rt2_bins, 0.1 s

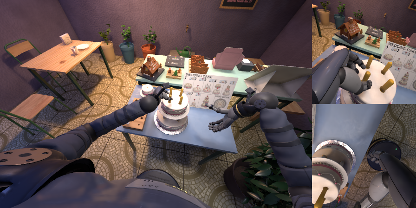R 475 -186 311, 19 86 -47, -17 -44 -88, 96, tips 15 -28 114, 21 121 114, 4 122 116, -13 122 112, -29 118 91. L 553 36 329, 43 -63 -65, -83 -56 -1, 19, tips 14 -23 125, 15 -71 126, 7 -44 74, -9 -40 66, -21 -39 59. Base. Head 13 52. Camera 124 16 785, 60 14 -78, 22 -97 0

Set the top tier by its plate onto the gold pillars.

0 138 125 136 131 122 122 0 128 128 128 128 128 128 128 128 128 128 128 128 128 128 128 124 133 139 128 128 128 200 128 128 128 128 128 128 128 128 128 128 128 128 128 128 128 128 128 128 128 128
